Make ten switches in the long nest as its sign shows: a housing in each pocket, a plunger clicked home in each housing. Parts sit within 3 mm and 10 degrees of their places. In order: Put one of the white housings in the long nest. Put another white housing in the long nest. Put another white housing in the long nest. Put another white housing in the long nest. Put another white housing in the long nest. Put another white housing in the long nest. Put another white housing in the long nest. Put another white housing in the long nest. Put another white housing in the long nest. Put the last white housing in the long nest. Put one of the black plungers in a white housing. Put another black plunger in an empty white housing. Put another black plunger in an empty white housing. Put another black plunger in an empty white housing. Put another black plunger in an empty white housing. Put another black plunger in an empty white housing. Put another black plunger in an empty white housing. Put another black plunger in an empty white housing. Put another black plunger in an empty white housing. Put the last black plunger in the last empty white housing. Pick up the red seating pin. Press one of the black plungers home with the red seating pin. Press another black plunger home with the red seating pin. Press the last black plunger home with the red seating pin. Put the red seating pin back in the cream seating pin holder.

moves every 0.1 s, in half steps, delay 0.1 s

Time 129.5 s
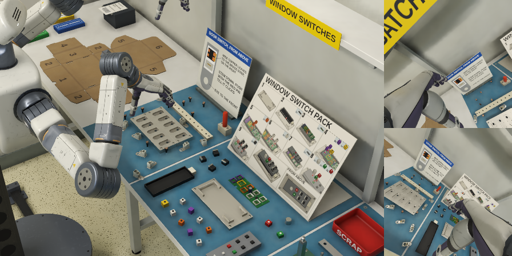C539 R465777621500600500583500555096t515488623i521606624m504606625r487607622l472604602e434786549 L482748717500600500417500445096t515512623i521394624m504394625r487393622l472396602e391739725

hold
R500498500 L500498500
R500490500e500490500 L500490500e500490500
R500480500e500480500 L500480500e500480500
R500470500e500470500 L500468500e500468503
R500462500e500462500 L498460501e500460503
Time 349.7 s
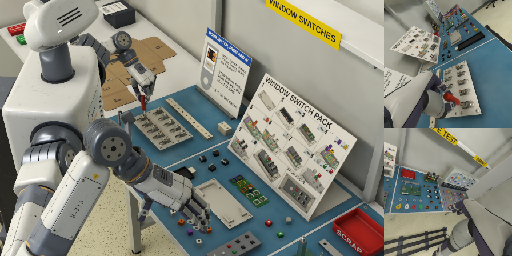C539 R487715449500600500600500495096t515488623i521606624m504606625r487607622l472604602e419724411 L454825695504600497422505562005t516468624i516441625m507455563r489457556l478458551e378773659

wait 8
L500514500
L500516500
L498506501
L498494501498500501500
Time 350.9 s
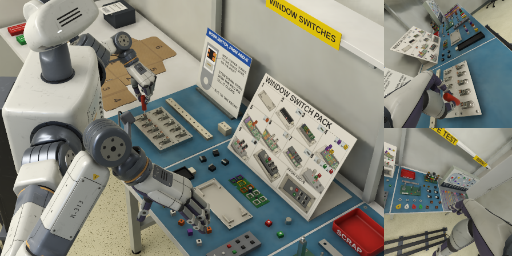C539 R487715449500600500600500495096t515488623i521606624m504606625r487607622l472604602e419723411 L455825695505600497422505562005t516468624i516441625m507455563r489457556l478458551e378773659

L501490504
L503488503
L501490502
L500490500
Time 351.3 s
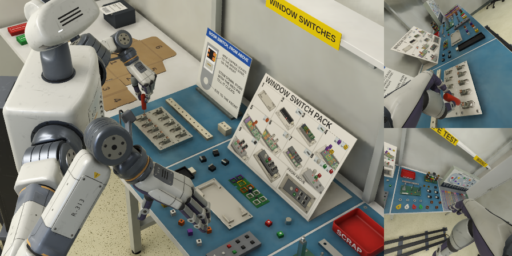C539 R488714450500600500600500495096t515488623i521606624m504606625r487607622l472604602e419723411 L455824696504600497422505562005t516468624i516441625m507455563r489457556l478458551e378773659

hold
hold
L501500502
hold
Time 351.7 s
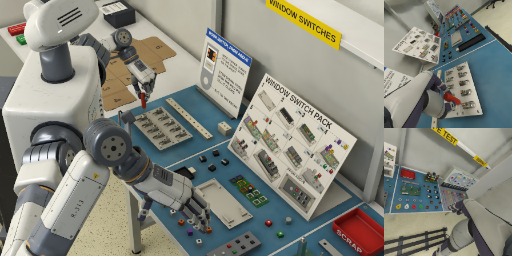C539 R488714450500600500600500495096t515488623i521606624m504606625r487607622l472604602e419723411 L455823696504600497422505562005t516468624i516441625m507455563r489457556l478458551e378772660

hold
L499498498
hold
L495500497
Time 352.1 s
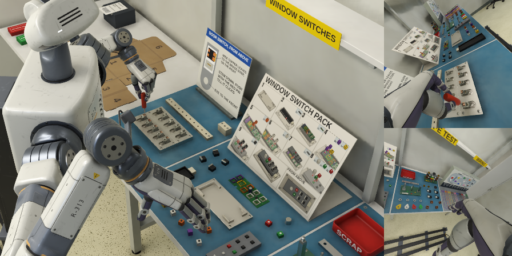C539 R487714450500600500600500495096t515488623i521606624m504606625r487607622l472604602e419723411 L455823696504600497422505562005t516468624i516441625m507455563r489457556l478458551e378772660

L489502494
L486508493
L490510495
L495514497
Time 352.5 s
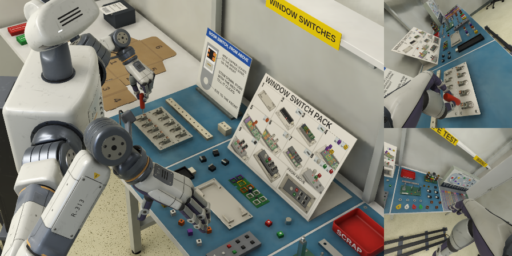C539 R488714450500600500600500495096t515488623i521606624m504606625r487607622l472604602e419723411 L453823695504600497422505562005t516468624i516441625m507455563r489457556l478458551e377772658

L499512498
L500510500
L501504502
L503502500
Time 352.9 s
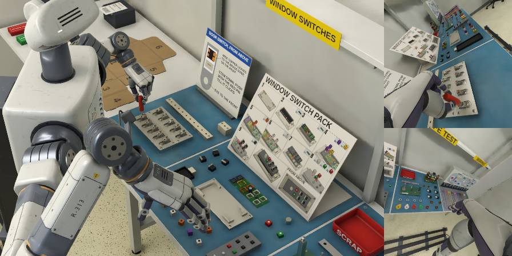C539 R488714450500600500600500495096t515488623i521606624m504606625r487607622l472604602e419723411 L452825694504600497422505562005t516468624i516441625m507455563r489457556l478458551e377773658

L504500502
hold
hold
hold
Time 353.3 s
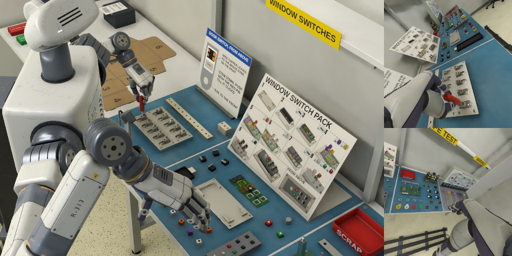C539 R488714450500600500600500495096t515488623i521606624m504606625r487607622l472604602e419723411 L453825695504600497422505562005t516468624i516441625m507455563r489457556l478458551e377773658

L501500502
hold
hold
hold
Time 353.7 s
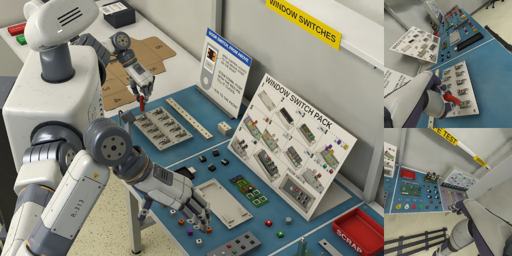C539 R487714450500600500600500495096t515488623i521606624m504606625r487607622l472604602e419724411 L453825695504600497422505562005t516468624i516441625m507455563r489457556l478458551e377773658

hold
L500494500
L500488500
L507486502
L513486502
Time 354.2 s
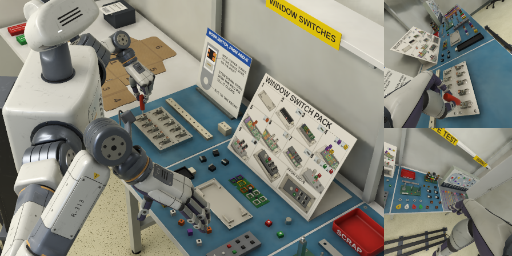C539 R488714450500600500600500495096t515488623i521606624m504606625r487607622l472604602e419724411 L453824695504600497422505562005t516468624i516441625m507455563r489457556l478458551e377773658

hold
L504496502
hold
hold
hold
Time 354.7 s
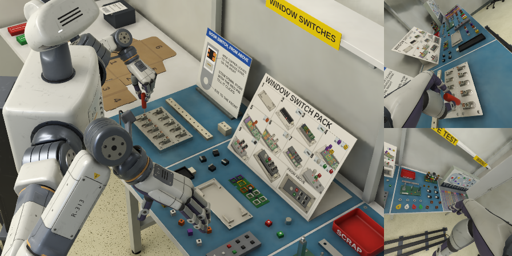C539 R488715450500600500600500495096t515488623i521606624m504606625r487607622l472604602e419724411 L455823695504600497422505562005t516468624i516441625m507455563r489457556l478458551e378772659

L498508501
L498516501
L498520501
L498516501
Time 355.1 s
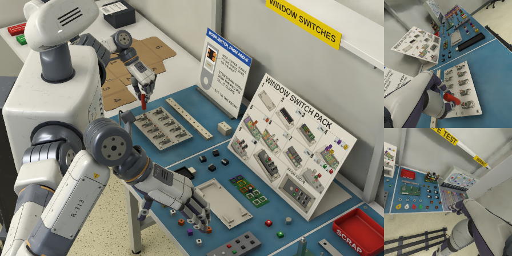C539 R488715450500600500600500495096t515488623i521606624m504606625r487607622l472604602e419724411 L455825696504600497422505562005t516468624i516441625m507455563r489457556l478458551e378773659

L500512500
L500510500
L500512500
L500510500
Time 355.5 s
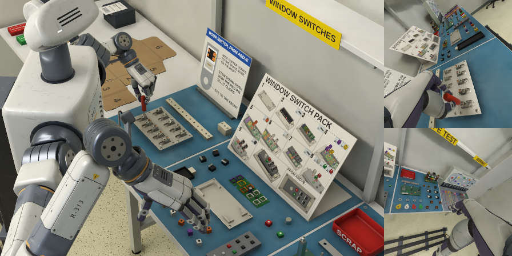C539 R487715449500600500600500495096t515488623i521606624m504606625r487607622l472604602e419724411 L454827695504600497422505562005t516468624i516441625m507455563r489457556l478458551e379774659

hold
Lt502474490
hold
L500504500
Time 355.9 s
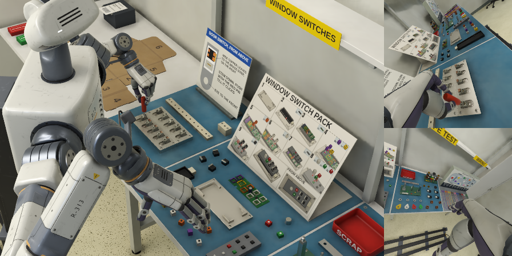C539 R487715450500600500600500495096t515488623i521606624m504606625r487607622l472604602e419724411 L455827695504600497422505562005t516468624i516441625m507455563r489457556l478458551e379774659

L500508500
L498512501
L498514501
L501512502
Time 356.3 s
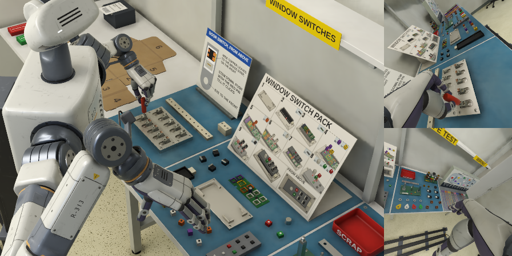C539 R487715450500600500600500495096t515488623i521606624m504606625r487607622l472604602e419724411 L454828695504600497422505562005t515468624i516441625m507455563r489457556l478458551e379774659

L500514500
hold
L498514501
hold
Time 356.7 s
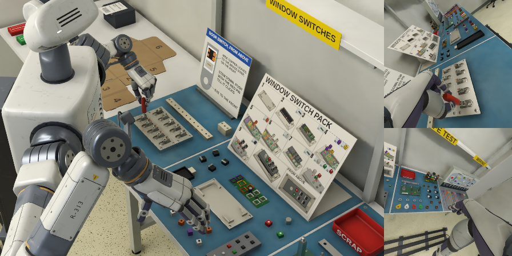C539 R487715449500600500600500495096t515488623i521606624m504606625r487607622l472604602e419724411 L455828695504600497422505562005t515468624i516441625m507455563r489457556l478458551e379774659

hold
L500504500
L500494500
L500484500
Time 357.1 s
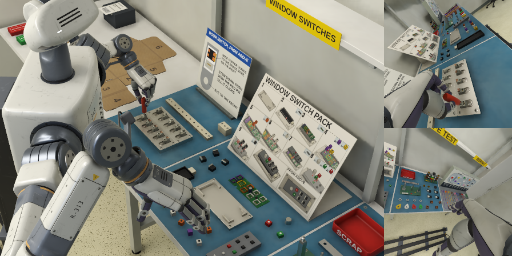C539 R487715449500600500600500495096t515488623i521606624m504606625r487607622l472604602e419724411 L455828695504600497422505562005t515468624i516441625m507455563r489457556l478458551e379774659

L500474500
L502474496
L505480490
L516490470e495496497
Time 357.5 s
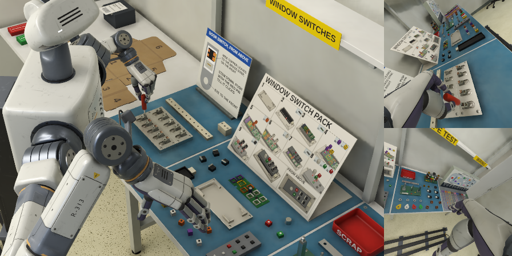C539 R487714450500600500600500495096t515488623i521606624m504606625r487607622l472604602e419723411 L455824695504600497422505562005t515468624i516441625m507455563r489457556l478458551e378773659

L527498452
L530504450
L524506458
L513508475
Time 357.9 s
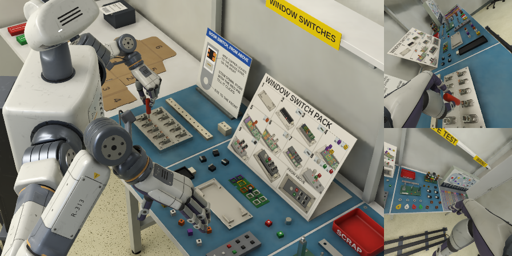C539 R488714450500600500600500495096t515488623i521606624m504606625r487607622l472604602e419724411 L460824687504600497422505562005t515468624i516441625m507455563r489457556l478458551e377774657

L505510490
L501508502
L500506503t504474490
L498502504
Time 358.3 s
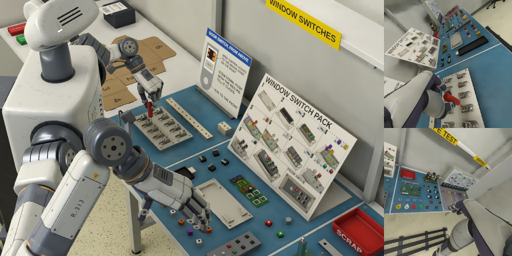C539 R487714450500600500600500495096t515488623i521606624m504606625r487607622l472604602e419724411 L461825685504600497422505562005t515468624i516441625m507455563r489457556l478458551e378775656

L497500505
hold
hold
L500494500
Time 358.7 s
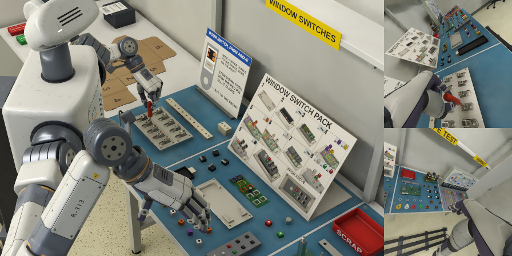C539 R488714450500600500600500495096t515488623i521606624m504606625r487607622l472604602e419724411 L461825686504600497422505562005t516468624i516441625m507455563r489457556l478458551e378775657

L500490500
L498486501
L495488504
L497492505
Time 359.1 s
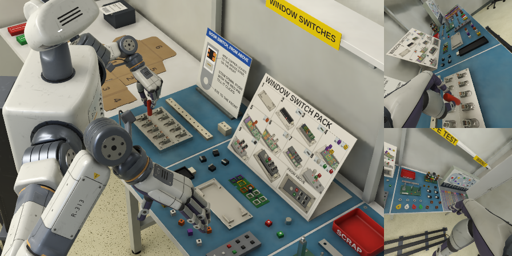C539 R488714450500600500600500495096t515488623i521606624m504606625r487607622l472604602e419724411 L460823686504600497422505562005t516468624i516441625m507455563r489457556l478458551e377774657

L498496504
hold
hold
hold
L497506503
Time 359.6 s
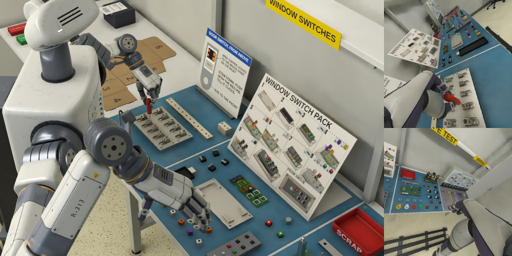C539 R488714450500600500600500495096t515488623i521606624m504606625r487607622l472604602e419724411 L460823687504600497422505562005t516468624i516441625m507455563r489457556l478458551e377774657

L497510505
L497512505
L500512503
L500514500
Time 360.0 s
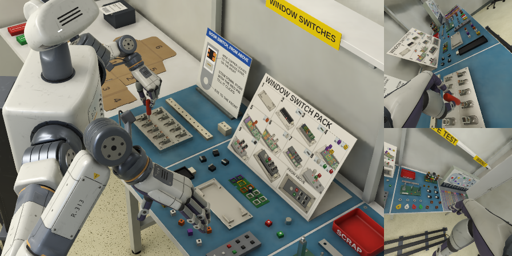C539 R488714450500600500600500495096t515488623i521606624m504606625r487607622l472604602e419724411 L459824687504600497422505562005t516468624i516441625m507455563r489457556l478458551e378774657

L500516500
L499516498
L499518498
L500522500
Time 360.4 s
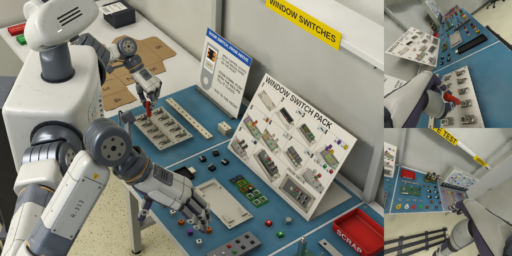C539 R487715449500600500600500495096t515488623i521606624m504606625r487607622l472604602e419724411 L459827687504600497422505562005t516468624i516441625m507455563r489457556l478458551e378775657

L501518502
L498514501
hold
L498514501
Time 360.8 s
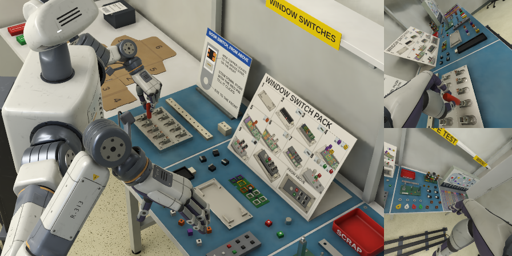C539 R487715449500600500600500495096t515488623i521606624m504606625r487607622l472604602e419724411 L460828687505600497422505562005t516468624i516441625m507455563r489457556l478458551e379776656

hold
hold
L498504501
L500494500
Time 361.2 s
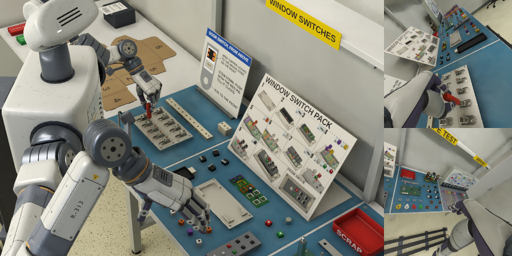C539 R487715449500600500600500495096t515488623i521606624m504606625r487607622l472604602e419724411 L460828687504600497422505562005t516468624i516441625m507455563r489457556l478458551e379776656

L500484500
L503474500
L503474497
L506482492
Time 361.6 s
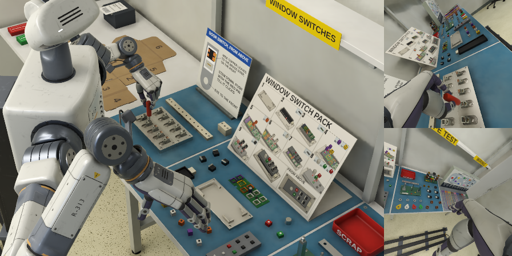C539 R488714450500600500600500495096t515488623i521606624m504606625r487607622l472604602e419724411 L460825687504600497422505562005t516468624i516441625m507455563r489457556l478458551e378775657

L523492477
L539498466
L541502467
L528506478
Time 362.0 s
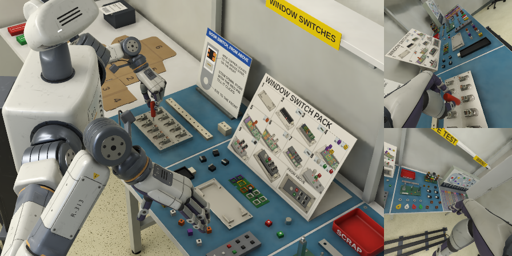C539 R487714450500600500600500495096t515488623i521606624m504606625r487607622l472604602e419724411 L464823683504600497422505562005t516468624i516441625m507455563r489457556l478458551e379775657

L514510488
L503510495
L499510498
L497506500
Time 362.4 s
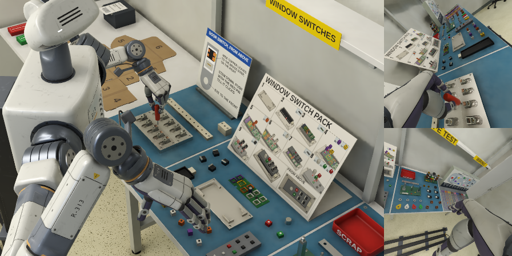C539 R487714450500600500600500495096t515488623i521606624m504606625r487607622l472604602e419724411 L468825680504600497422505562005t516468624i516441625m507455563r489457556l478458551e380776657

hold
L497500500
hold
L496500498
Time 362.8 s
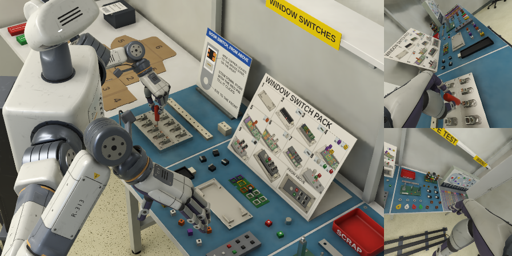C539 R488714450500600500600500495096t515488623i521606624m504606625r487607622l472604602e419724411 L467826680504600497422505562005t516468624i516441625m507455563r489457556l478458551e380777657

hold
L499500498
hold
L499500498
hold
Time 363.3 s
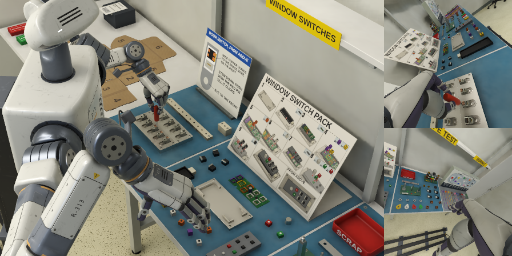C539 R488714450500600500600500495096t515488623i521606624m504606625r487607622l472604602e419724411 L467826680504600497422505562005t516468624i516441625m507455563r489457556l478458551e380777657

hold
L500494500
L500488500
L499484498
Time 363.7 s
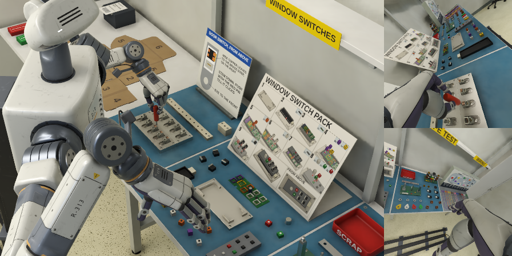C539 R488714450500600500600500495096t515488623i521606624m504606625r487607622l472604602e419724411 L466825680504600497422505562005t516468624i516441625m507455563r489457556l478458551e380777656

L497486497
L497490497
hold
hold
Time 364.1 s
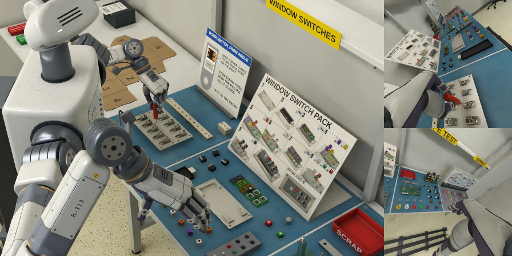C539 R487714450500600500600500495096t515488623i521606624m504606625r487607622l472604602e419724411 L466823679504600497422505562005t516468624i516441625m507455563r489457556l478458551e379776657

hold
L500500500
L499498498
L493500495
L488502492
L485508492
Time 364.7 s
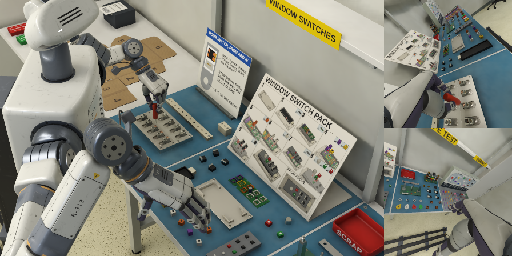C539 R488714450500600500600500495096t515488623i521606624m504606625r487607622l472604602e419724411 L466822679504600497422505562005t516468624i516441625m507455563r489457556l478458551e378776656

L488510492
L492514494
L497512497
L500510500
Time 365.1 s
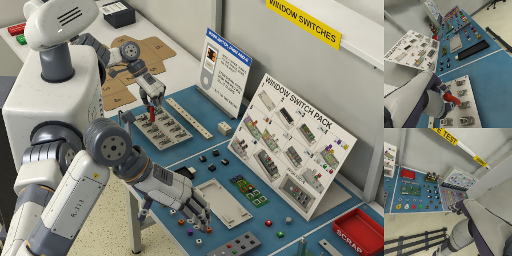C539 R487714450500600500600500495096t515488623i521606624m504606625r487607622l472604602e419724411 L463825677504600497422505562005t516468624i516441625m507455563r489457556l478458551e376776654

L503504503
L503502503
hold
L503500500
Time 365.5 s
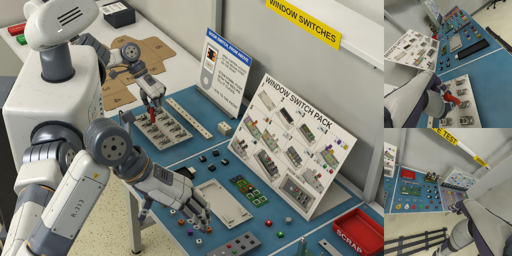C539 R488714450500600500600500495096t515488623i521606624m504606625r487607622l472604602e419724411 L464826678504600497422505562005t516468624i516441625m507455563r489457556l478458551e377776654

hold
hold
L501500502
hold
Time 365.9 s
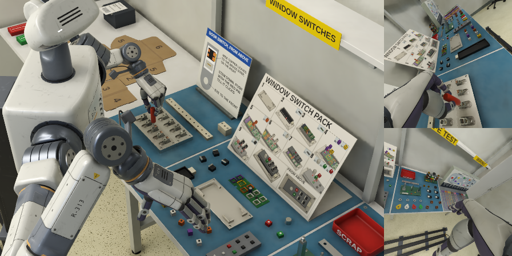C539 R488714450500600500600500495096t515488623i521606624m504606625r487607622l472604602e419724411 L464826678504600497422505562005t516468624i516441625m507455563r489457556l478458551e377776654

L501500502
hold
L500498500
L500494500
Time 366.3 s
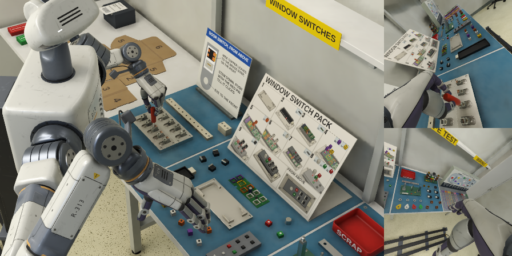C539 R488714450500600500600500495096t515488623i521606624m504606625r487607622l472604602e419724411 L464826678504600497422505562005t516468624i516441625m507455563r489457556l478458551e377776654

L500488500
L507486502
L511486504
L511490504
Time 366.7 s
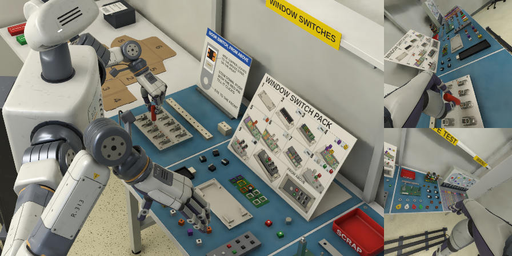C539 R487714450500600500600500495096t515488623i521606624m504606625r487607622l472604602e419724411 L464824678504600497422505562005t516468624i516441625m507455563r489457556l478458551e377776655

hold
hold
hold
L498510501
L497520503
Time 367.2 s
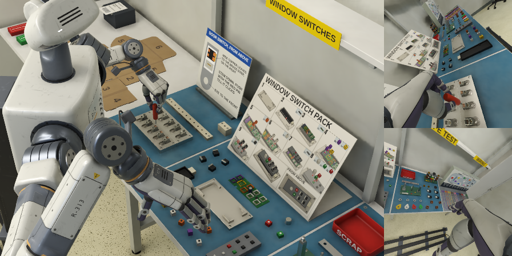C539 R488714450500600500600500495096t515488623i521606624m504606625r487607622l472604602e419724411 L466823679504600497422505562005t516468624i516441625m507455563r489457556l478458551e378776656

L497522503
L498520501
L500518500
L499520498
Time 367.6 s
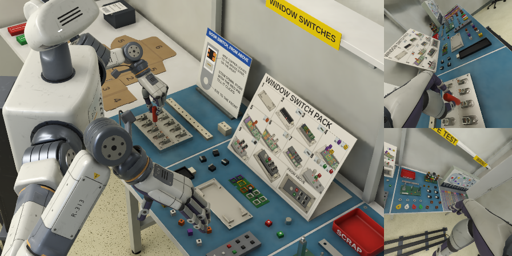C539 R488714450500600500600500495096t515488623i521606624m504606625r487607622l472604602e419724411 L465826679504600497422505562005t516468624i516441625m507455563r489457556l478458551e379777655

L500522500
L501520502
hold
L498514501
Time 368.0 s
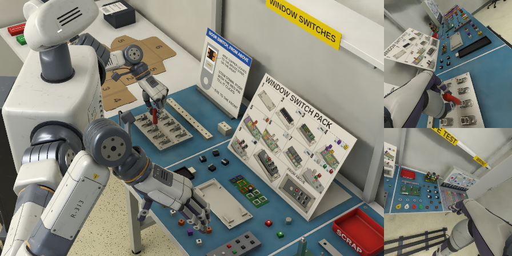C539 R487715449500600500600500495096t515488623i521606624m504606625r487607622l472604602e419724411 L466828679504600497422505562005t516468624i516441625m507455563r489457556l478458551e379778655

hold
L498514501
hold
L498510501
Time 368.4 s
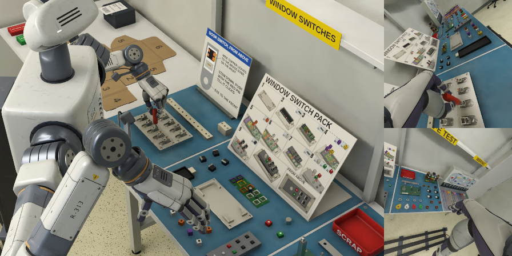C539 R487715449500600500600500495096t515488623i521606624m504606625r487607622l472604602e419724411 L466828679505600497422505562005t516468624i516441625m507455563r489457556l478458551e379778655

L500500500
L500490500
L501478502
L503472500
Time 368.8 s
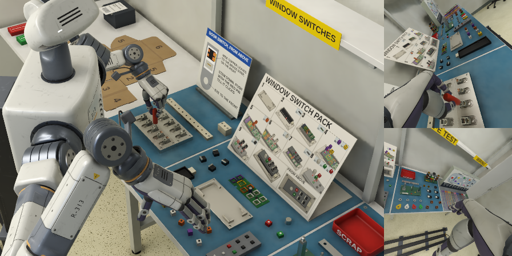C539 R488715450500600500600500495096t515488623i521606624m504606625r487607622l472604602e419724411 L466827679504600497422505562005t516468624i516441625m507455563r489457556l478458551e379777655

L503478495
L512488484
L531494468
L538500462
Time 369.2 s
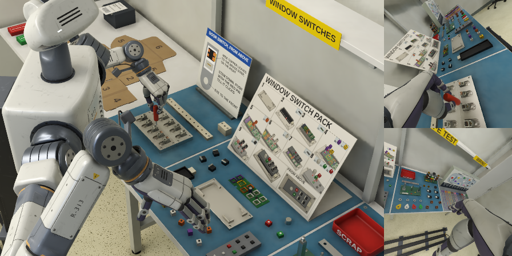C539 R487714450500600500600500495096t515488623i521606624m504606625r487607622l472604602e419723411 L467823677504600497422505562005t516468624i516441625m507455563r489457556l478458551e379776656

L532504470
L517508483
L506510492
L500510497
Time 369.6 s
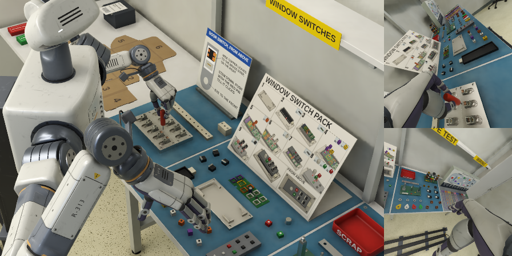C539 R488715450500600500600500495096t515488623i521606624m504606625r487607622l472604602e419724411 L473824672504600497422505562005t516468624i516441625m507455563r489457556l478458551e381778656

L497508500
hold
L499502498
L499500498
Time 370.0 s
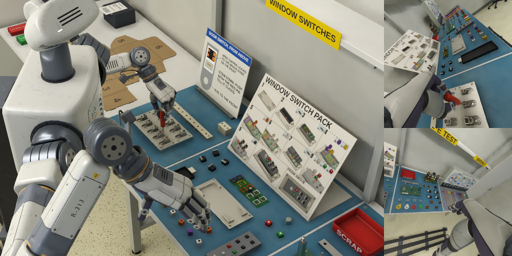C539 R488714450500600500600500495096t515488623i521606624m504606625r487607622l472604602e419724411 L473826671504600497422505562005t516468624i516441625m507455563r489457556l478458551e381779656

L496500498
hold
L499500498
hold
